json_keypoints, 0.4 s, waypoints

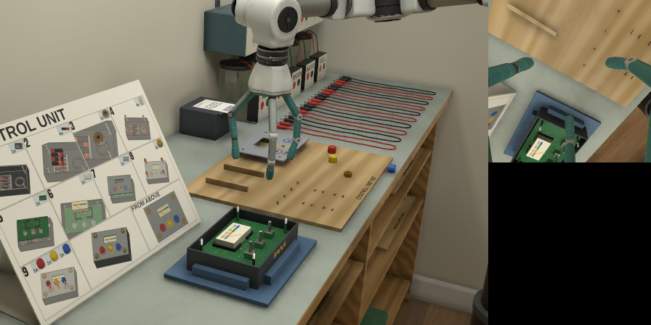R 510 -5 109, 1 -2 -100, -100 0 -1, 114, tips 0 -64 199, 55 32 200, -55 32 200. Base. Camera 45 1179 616, 37 -85 -37, -91 -41 5
{"arm": {"points": [508.8, -2.2, 229.1, 577.6, -4.8, 110.0, 443.1, -4.6, 108.2], "thumb": [0.0, -63.7, 199.5], "index": [55.2, 31.8, 199.9], "middle": [-54.9, 31.9, 199.6]}, "base": [0.0, 0.0, 0.000]}

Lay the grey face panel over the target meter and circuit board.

{"arm": {"points": [543.3, -172.9, 217.5, 609.7, -174.8, 97.0, 475.1, -174.6, 98.0], "thumb": [0.0, -64.0, 199.5], "index": [55.6, 32.0, 199.9], "middle": [-55.1, 32.2, 199.6]}, "base": [0.0, -0.1, 0.000]}
